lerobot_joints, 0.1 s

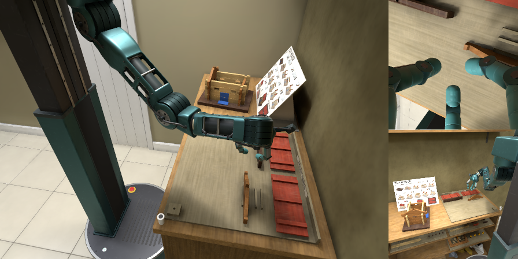R joints 25 45 62 63 -109 106, 579 -82 165, 1 35 -94, -30 -89 -34, 33, tips 0 -25 153, 21 12 152, -21 12 153. Torso joints 697. Base. Camera 481 -676 704, -13 77 -62, 99 17 0
{"j1.pos": 25.4, "j2.pos": 45.1, "j3.pos": 62.0, "j4.pos": 63.2, "j5.pos": -108.8, "j6.pos": 105.7, "grip.pos": 22, "thumb_x.pos": 0.0, "thumb_y.pos": -24.8, "thumb_z.pos": 152.5, "index_x.pos": 21.3, "index_y.pos": 12.3, "index_z.pos": 152.4, "middle_x.pos": -21.0, "middle_y.pos": 12.1, "middle_z.pos": 152.6, "t1.pos": 696.5, "forward.pos": 0.0, "left.pos": 0.0, "turn_left.pos": 0.0}

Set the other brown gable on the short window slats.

{"j1.pos": 30.5, "j2.pos": 48.0, "j3.pos": 54.0, "j4.pos": 60.2, "j5.pos": -105.5, "j6.pos": 104.7, "grip.pos": 22, "thumb_x.pos": 0.0, "thumb_y.pos": -25.4, "thumb_z.pos": 152.4, "index_x.pos": 21.6, "index_y.pos": 12.5, "index_z.pos": 152.3, "middle_x.pos": -21.6, "middle_y.pos": 12.2, "middle_z.pos": 152.6, "t1.pos": 696.6, "forward.pos": 0.0, "left.pos": 0.0, "turn_left.pos": 0.0}
